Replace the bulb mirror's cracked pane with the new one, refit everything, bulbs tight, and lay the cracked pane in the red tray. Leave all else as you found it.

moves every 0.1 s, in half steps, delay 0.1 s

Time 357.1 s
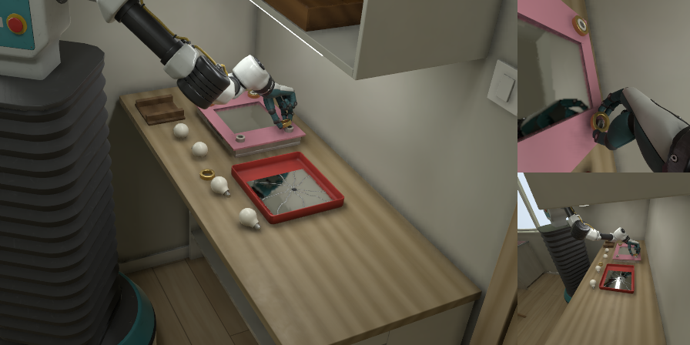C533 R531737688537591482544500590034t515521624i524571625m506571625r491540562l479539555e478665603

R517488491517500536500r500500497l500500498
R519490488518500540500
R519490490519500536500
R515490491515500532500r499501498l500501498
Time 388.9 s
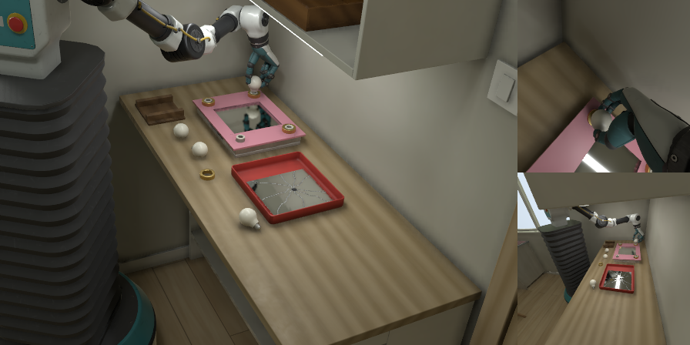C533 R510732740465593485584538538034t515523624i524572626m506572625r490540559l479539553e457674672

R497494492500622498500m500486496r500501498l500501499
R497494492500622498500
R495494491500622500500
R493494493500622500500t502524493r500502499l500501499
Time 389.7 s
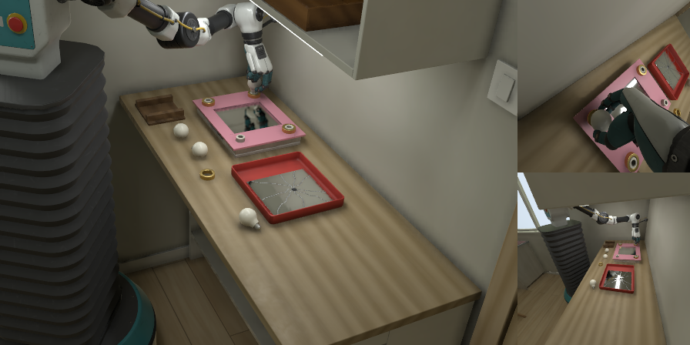C533 R510732740475593528562537431038t514521624i525573626m506573626r490540557l478540552e453669681

Rt501491500i499509500m500508500r500500502l500500501
R498496498i499509499m500509499r500499503l500500502
Ri499506499m500505499r500501505l501499505
Rt500498500i500501500r500500504
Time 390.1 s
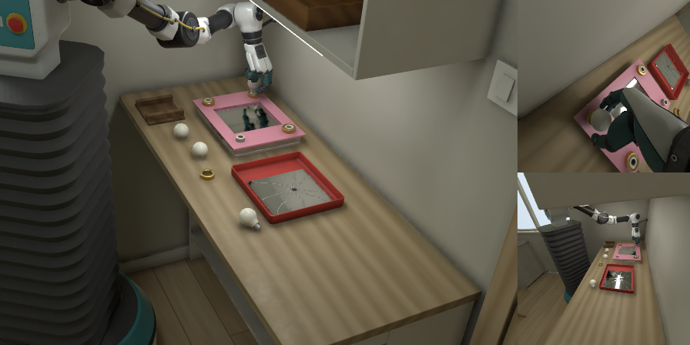C533 R510732740475593528563538432055t515512624i524583625m506582625r490540560l478540555e453668681

Rl501499504
Rr500500502
Ri500499500r500500502l500500502
Rr500500502
Rr500500502
hold
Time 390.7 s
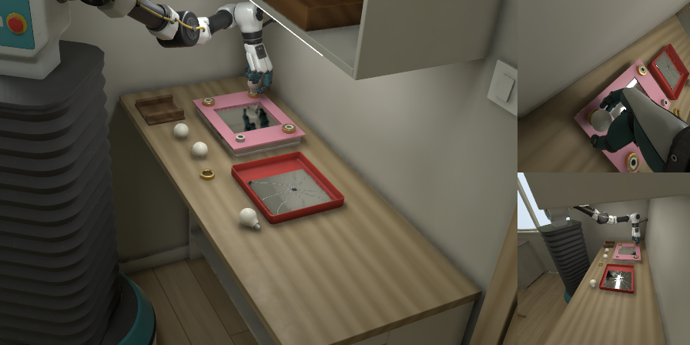C533 R510732740475593528563538432055t515512624i524581626m506582625r490540565l479539559e453668681

hold
R498496498500456500500
R500494500500412500500
R502496500500384500500
R500494504500380500500
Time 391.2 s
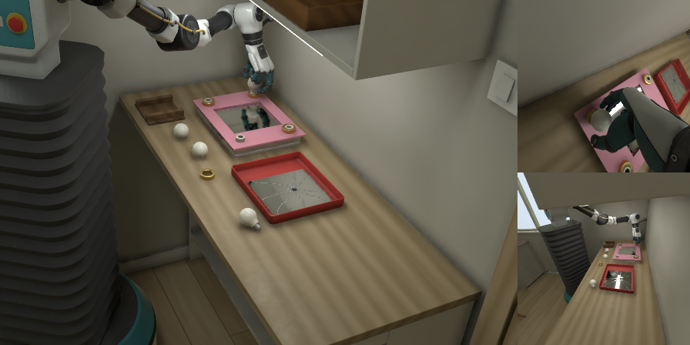C533 R510732740466593517583538458055t515512624i524581626m506582625r490540566l479539559e454672677

R498496504500378500500
R495496506500380500500
R496496504500380500500
R496496504500378500500
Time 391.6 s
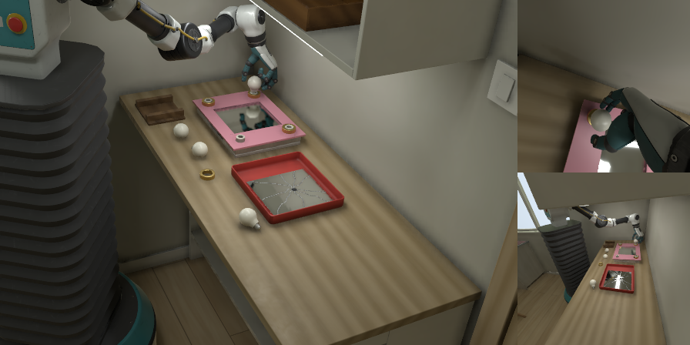C533 R509732740464593487587538530055t515512624i524581626m506582625r490540566l479539559e457674673

R494496501500382500500
R494494501500384500500
R492494499500384500500
R492494499502386500500
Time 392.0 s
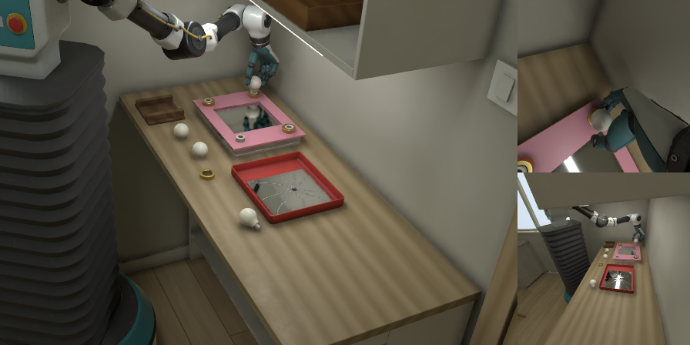C533 R510732740484592465541538583055t515512624i524581626m506582625r490540566l479539559e459671674

R492496497500386500500
R492496497500388500500t500501500i500499500
R492496497500416500500t500512500i500488500m501488500
R494496497502456500500
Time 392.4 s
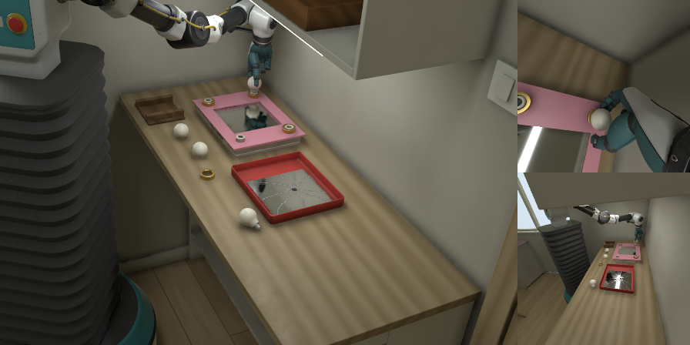C533 R510732740511592464473538588054t515512624i524581626m506582625r490540566l479539559e460663680

R496494496500488500500t500511500i500489500m500489500
R499494494500502500500t500499500i500501500m500501500
R499494494500528500500t500508498i499494498m500496498r500500499l500500499
R500494496500566500500t501518496i498489497m500491497r500500497l501500497
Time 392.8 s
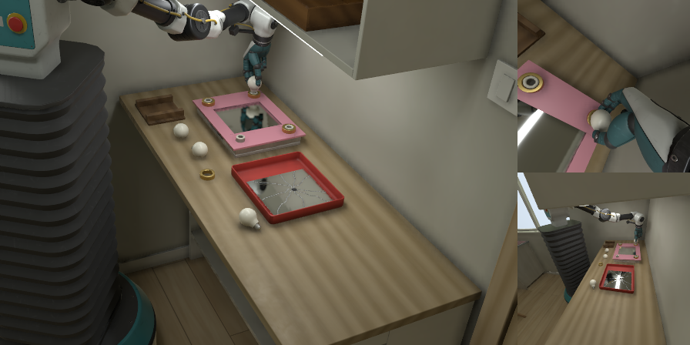C533 R510732740514593465465538586039t515520625i524574626m506575626r490540566l479539559e460663680

R502494496500598498500t502524493i498484496m499486495
R504494496500612498500m499486496r500500497
R505494494500614498500t503523494i498484497m499485496r500500497l501500497
R505494494500614498500t503522494
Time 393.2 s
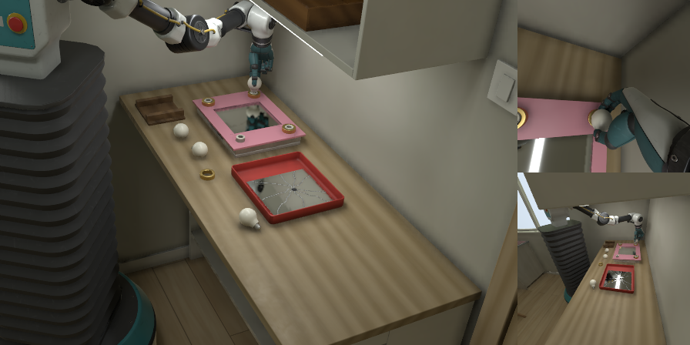C533 R509732740491593463522538590035t515523624i524573625m506574625r491540562l479539557e459671674

R503494494500616498500i498484496r500500497
R503494492500618498500r499500497l500500498
R501494492500620498500
R501494490500622498500
